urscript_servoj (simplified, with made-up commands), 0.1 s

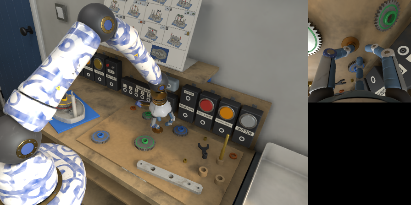R joints 2 45 -11 98 32 24 -30, 613 -77 38, 29 4 -96, 95 -13 29, 31, tips 0 -23 146, 20 12 147, -20 12 147. Torso joints 581. Base. Camera -122 -467 685, 72 43 -55, 54 -84 7
servoj([0.0395, 0.7895, -0.1886, 1.7141, 0.5668, 0.4122, -0.5296])
rq_move(200)
set_thumb([0.000, -0.023, 0.146])
set_index([0.020, 0.012, 0.147])
set_middle([-0.020, 0.012, 0.147])
set_torso([0.581])
set_base([0.000, 0.000, 0.0000])

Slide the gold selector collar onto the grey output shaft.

servoj([0.0718, 0.7747, -0.1712, 1.7440, 0.5702, 0.3961, -0.5612])
rq_move(198)
set_thumb([0.000, -0.025, 0.147])
set_middle([-0.021, 0.011, 0.146])
set_base([0.000, 0.000, -0.0001])
